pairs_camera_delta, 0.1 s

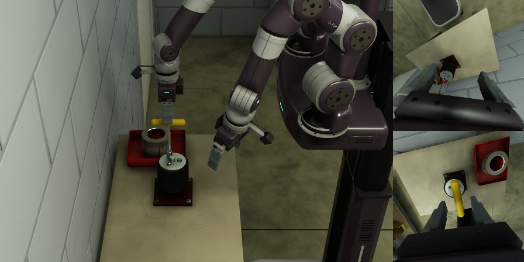R -84 -51 1805, 0 79 61, 0 -61 79, 54. L 76 60 1624, -18 63 76, -61 53 -59, 94. Base. Camera 1367, 0 -79 -61

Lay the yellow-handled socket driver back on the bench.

R: position x=+0 y=+14 z=+10 rotation rx=+0.1 ry=+0.1 rz=-0.1 | L: position x=+0 y=+0 z=+0 | base forward=+0 left=+0 turn_left=+0.0
